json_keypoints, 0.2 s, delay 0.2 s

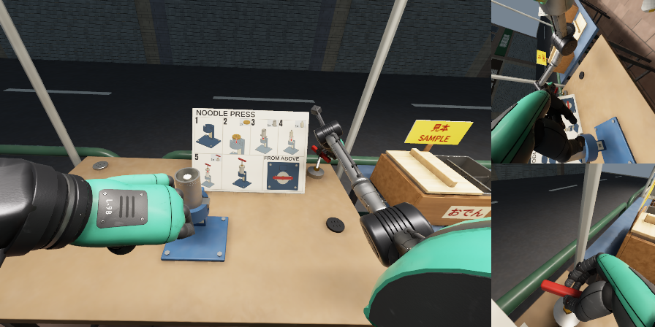R 570 -676 111, 52 -10 -85, -18 -98 0, 10, tips 16 36 124, 24 61 125, 7 61 125, -10 40 58, -21 41 52. L 325 -50 289, 48 -14 -87, 27 96 -1, 11, tips 15 -28 124, 15 -65 125, 6 -43 74, -10 -40 66, -21 -39 60. Base. Head -30 31. Camera 112 -46 546, 70 -43 -57, -50 -86 4
{"right": {"points": [508.1, -663.9, 213.5, 572.8, -660.9, 111.3, 567.3, -690.9, 111.5], "thumb": [15.5, 35.8, 123.7], "index": [24.2, 61.1, 124.8], "middle": [6.5, 61.5, 124.6], "ring": [-9.6, 40.5, 57.9], "little": [-21.5, 40.7, 52.4]}, "left": {"points": [267.0, -32.7, 392.4, 328.9, -34.9, 288.4, 320.6, -64.8, 288.8], "thumb": [15.4, -28.1, 124.2], "index": [15.1, -65.4, 125.2], "middle": [6.2, -42.9, 73.5], "ring": [-9.9, -40.1, 66.0], "little": [-21.2, -38.8, 59.8]}, "base": [0.0, 0.0, 0.000], "head": [-0.526, 0.546]}

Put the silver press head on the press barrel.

{"right": {"points": [504.8, -661.4, 229.4, 569.0, -663.3, 127.6, 565.5, -683.0, 127.7], "thumb": [17.5, 57.9, 114.2], "index": [22.0, 48.8, 120.5], "middle": [5.5, 50.4, 119.6], "ring": [-9.7, 40.8, 57.6], "little": [-21.2, 40.8, 52.1]}, "left": {"points": [266.7, -32.5, 392.4, 328.7, -34.5, 288.5, 320.3, -64.7, 288.8], "thumb": [15.3, -27.8, 124.1], "index": [15.0, -65.0, 125.1], "middle": [6.6, -43.1, 73.3], "ring": [-9.9, -40.1, 65.5], "little": [-20.9, -38.8, 59.8]}}
